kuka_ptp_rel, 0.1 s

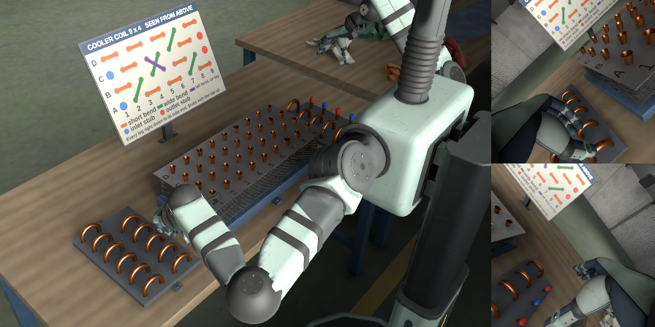R joints 140 -7 -60 116 -60 0 -15, 466 -376 1115, 0 1 -100, 100 1 0, 81, tips 13 -10 103, 18 89 104, 3 90 105, -11 90 102. L joints 143 107 41 124 62 14 -72, 392 375 969, -2 -17 -99, -100 1 1, 20, tips 12 -3 105, 17 -35 98, 4 -35 94, -8 -27 57. Torso joints 802. Base. Camera -271 883 1838, 51 -59 -63, -75 -66 0

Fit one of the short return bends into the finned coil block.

R: PTP_REL {A1 0.11, A2 -0.01, A3 -0.07, A4 -0.07, A5 -0.04, A6 -0.17, A7 0.06}
L: PTP_REL {A1 -0.45, A2 0.36, A3 -1.68, A4 -0.74, A5 -2.14, A6 0.48, A7 -1.67}
L: GRIP(19.7)
SET_torso({t1 -1.0})
